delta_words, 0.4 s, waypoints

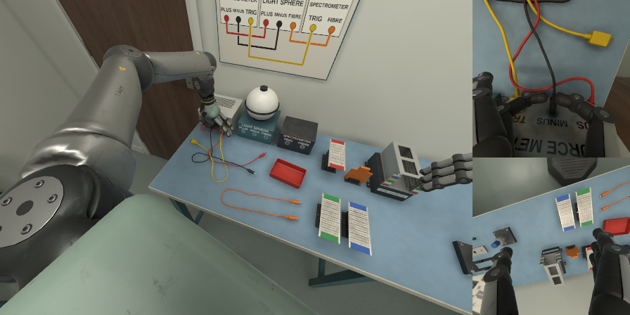R 459 307 152, 0 100 0, -84 0 55, 126, tips 0 -75 145, 23 74 147, 0 74 147, -23 74 147. L -113 581 647, 5 100 -5, -92 6 38, 10, tips 0 15 128, 23 -93 137, 0 -13 129, -23 -91 137. Base. Head 33 51. Camera 1476, 0 78 63, 100 0 0

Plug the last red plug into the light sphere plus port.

R right 1 near 1 tipaway 0 L left 7 up 15 near 18 tipaway 0 open 15t500507500i500490493m500492501r500489492 B500500500 E499500
